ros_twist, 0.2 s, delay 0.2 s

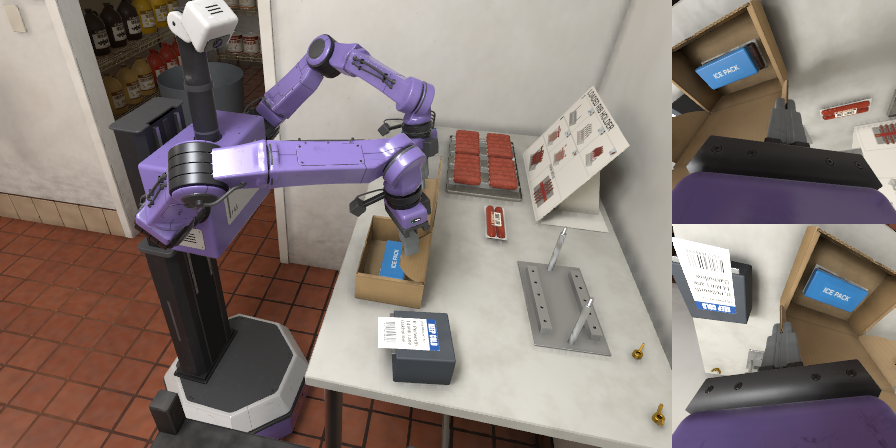R 588 -177 185, 18 12 -98, -56 83 0, 2. L 574 78 185, 19 -10 -98, 47 88 0, 2. Base. Camera 642 -905 774, -22 77 -60, 96 28 1

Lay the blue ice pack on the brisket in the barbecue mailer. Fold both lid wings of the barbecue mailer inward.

right_twist: {linear: {x: -0.011, y: 0.043, z: 0.001}, angular: {x: 0.01, y: -0.03, z: -1.01}}
right_gripper: {position: 0.000}
left_twist: {linear: {x: -0.004, y: -0.043, z: 0.001}, angular: {x: 0.02, y: -0.02, z: 1.02}}
left_gripper: {position: 0.000}
cmd_vel: {linear: {x: 0.000, y: 0.000}, angular: {z: 0.00}}
